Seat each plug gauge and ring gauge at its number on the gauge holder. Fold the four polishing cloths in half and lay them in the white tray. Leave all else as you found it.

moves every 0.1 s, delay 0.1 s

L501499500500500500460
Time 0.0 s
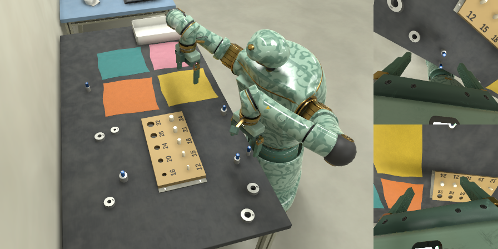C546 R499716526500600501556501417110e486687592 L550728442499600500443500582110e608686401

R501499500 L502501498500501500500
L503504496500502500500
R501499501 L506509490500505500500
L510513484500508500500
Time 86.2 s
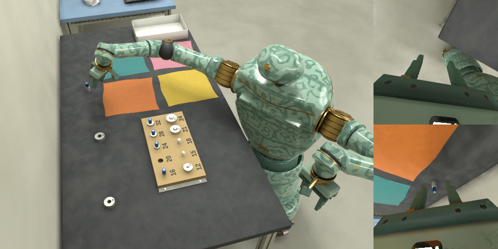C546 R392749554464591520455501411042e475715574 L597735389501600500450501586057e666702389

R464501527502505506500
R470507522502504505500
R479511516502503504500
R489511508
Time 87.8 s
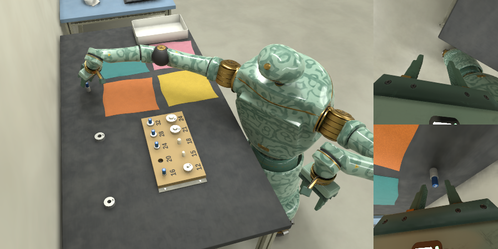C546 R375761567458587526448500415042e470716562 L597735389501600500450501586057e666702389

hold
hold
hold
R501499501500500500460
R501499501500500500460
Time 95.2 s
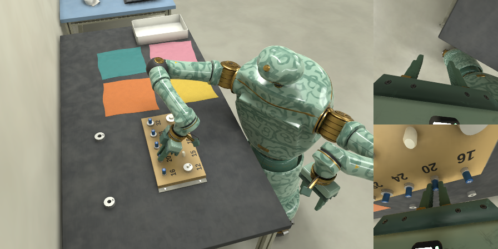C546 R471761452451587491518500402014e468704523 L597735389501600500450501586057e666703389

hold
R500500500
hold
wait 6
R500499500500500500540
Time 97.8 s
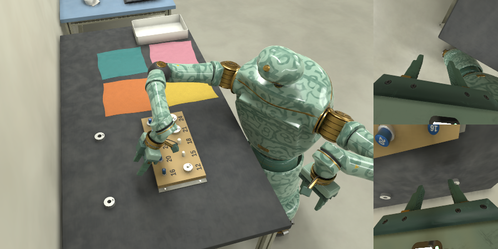C546 R451752431452586484531500405057e471703512 L597735389501600500450501586057e666703389

R468501466499493501500
R468501467499493501500
R469502466499493502500
R471505468499493502500
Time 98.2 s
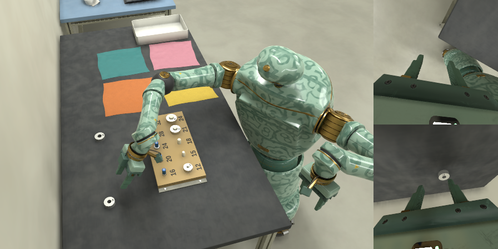C546 R437752417453586479540500408057e476707500 L597735389501600500450501586057e666703389

R479514476
R487522486499498501500
R494520494
R498513498
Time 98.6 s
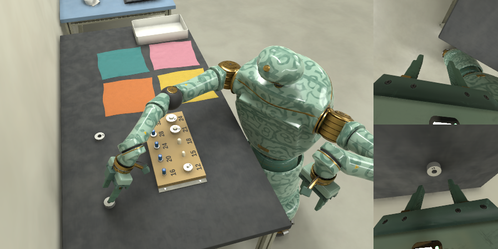C546 R428758407454585476546500411057e483714486 L597735389501600500450501586057e666703389

R500506500
hold
hold
hold
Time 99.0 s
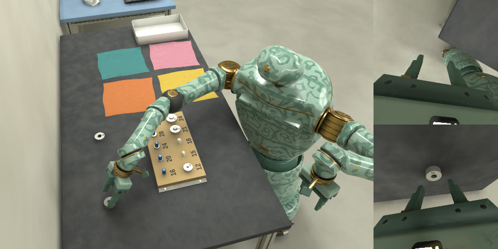C546 R427762406453585475546499411057e484716486 L597735389501600500450501586057e666703389

R500501501
R499504501
R499508500
R499512500501501501500
R500514501
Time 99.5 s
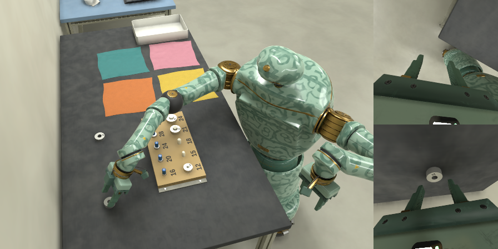C546 R427764407453585475546499411057e484717486 L597735389501600500450501586057e666703389

R500514501500500500500
R500509500
R500505500
R501502500
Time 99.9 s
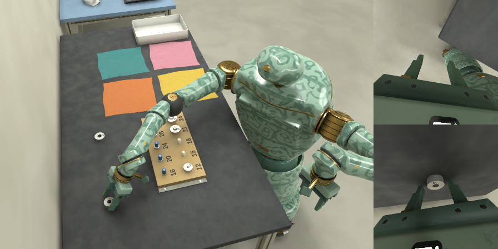C546 R426769407453585476545500411057e484720485 L597735389501600500450501586057e666703389

hold
R500500501
hold
R500499501500500500460
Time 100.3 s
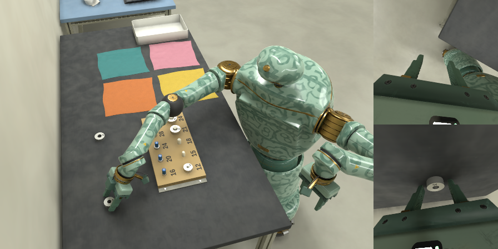C546 R427770406453585476545500411057e484720485 L597735389501600500450501586057e666703389

R500498501500500500460
R500498500500500500460
R500499500500500500490
R501499500500500500490
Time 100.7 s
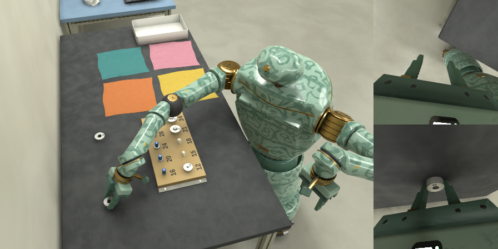C546 R426770407453585476545500411038e484720485 L597735389501600500450501586057e666703389

R501499501500500500490
hold
hold
R501494500
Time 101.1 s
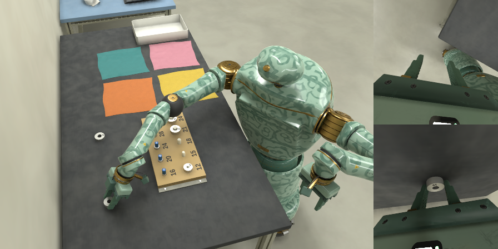C546 R426770407453585476545500411038e484720485 L597735389501600500450501586057e666703389

R501488500
R501477501
R501468502
R504461503
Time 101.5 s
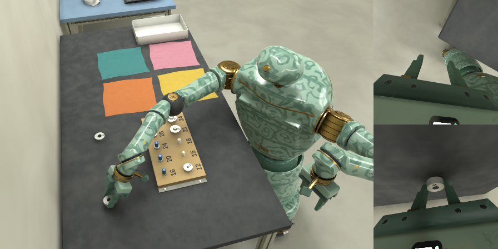C546 R427766406453585476545500411038e484718485 L597736389501600500450501586057e666703389

R509460506
R519471515500501500500e482482528
R529485524500502500500
R535495529500502500500
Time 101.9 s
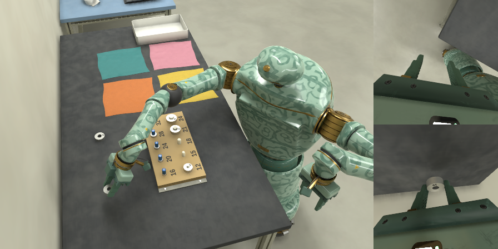C546 R431751409453585476545500411038e481709490 L597736389501600500450501586057e666703389

R537499530500502500500
R537500530500502500500
R537500529500502499500
R537500529501502499500
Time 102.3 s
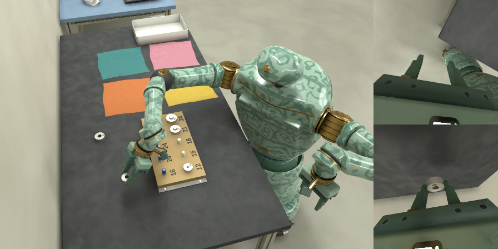C546 R445750421451584477543500410038e473705506 L597735389501600500450501586057e666703389

R537500529501502499500
R537500529500503500500
R537501529
R536500529501502499500
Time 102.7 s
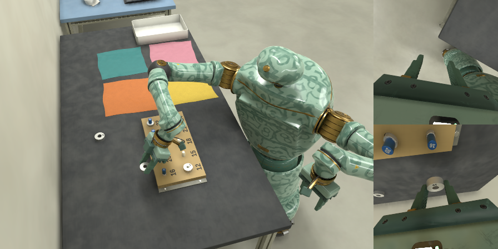C546 R461750433451584479540500408038e471701515 L597735389501600500450501586057e665703389

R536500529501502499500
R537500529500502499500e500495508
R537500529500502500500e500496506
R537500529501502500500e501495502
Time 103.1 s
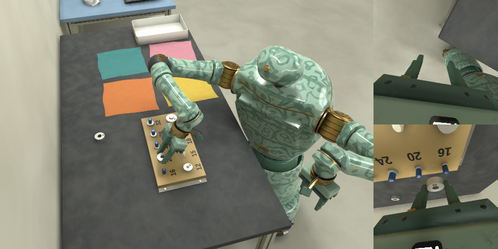C546 R476750444451585480538500407038e470698520 L597735389501600500450501586057e665703389

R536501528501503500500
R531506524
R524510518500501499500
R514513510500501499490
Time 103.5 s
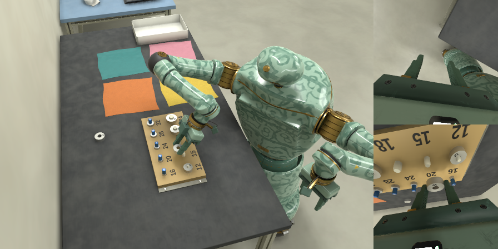C546 R490751455449584482535501406037e471696520 L597735389501600500450501586057e665703389

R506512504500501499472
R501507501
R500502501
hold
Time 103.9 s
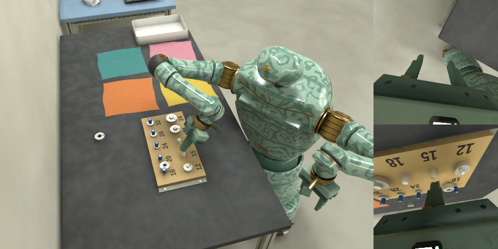C546 R494756458450585482534500406000e471698519 L597736389501600500450501586057e665703389

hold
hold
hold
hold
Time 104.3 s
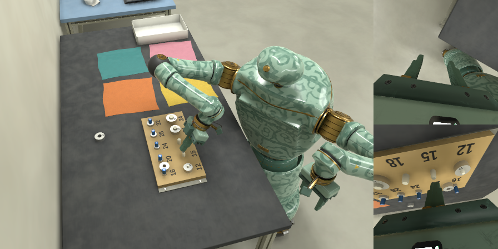C546 R494756458450585482534500406000e471698519 L597735389501600500450501586057e665703389

hold
R500498500500502500540
R499497500499504499540
R499494499499507497538
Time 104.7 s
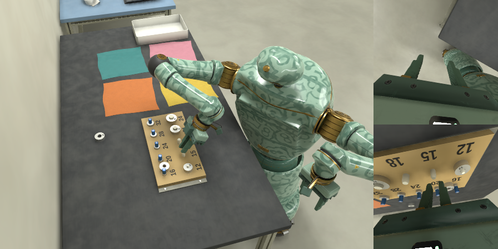C546 R494755458450585483532500405031e471698519 L597735389501600500450501586057e665703389

R498492499498511495500
R496490498498514494500
R495490497497515494500
R494490496497516494500
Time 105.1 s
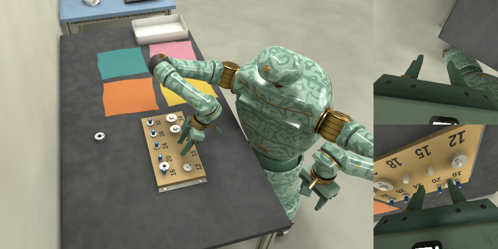C546 R492752457454588488516495401054e471698519 L597735389501600500450501586057e665703389

R493491495498516494500
R494493495498516494500
R495496496497516493500
R495497497497516493500
